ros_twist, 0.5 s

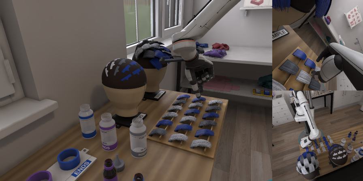R 608 89 72, -28 -8 -96, 28 -96 0, 27, tips 21 33 177, 22 100 178, 9 62 105, -14 57 94, -31 56 85. Base. Camera 222 884 449, 66 -64 -39, -71 -71 -4

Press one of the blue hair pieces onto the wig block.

twist: {linear: {x: 0.008, y: -0.023, z: -0.063}, angular: {x: 0.00, y: 0.00, z: 0.00}}
gripper: {position: 0.024}
thumb: {thumb_x: 0.000, thumb_y: 0.008, thumb_z: 0.000}
index: {index_x: 0.001, index_y: -0.003, index_z: 0.000}
middle: {middle_x: 0.000, middle_y: 0.000, middle_z: 0.000}
ring: {ring_x: 0.000, ring_y: 0.000, ring_z: 0.000}
little: {little_x: 0.000, little_y: 0.000, little_z: 0.000}
cmd_vel: {linear: {x: 0.000, y: 0.000}, angular: {z: 0.000}}
